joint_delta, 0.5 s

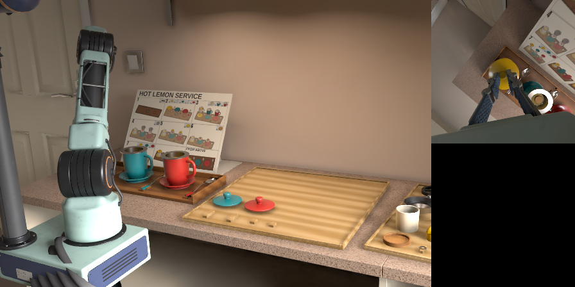R joints -29 40 20 58 -11 66 -8, 548 449 1010, 17 24 -96, 80 -60 0, 20. Torso joints 259. Base. Camera -829 -866 1411, 82 50 -27, 50 -86 -6

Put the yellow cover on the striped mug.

R487515498474496506507497 B500500500
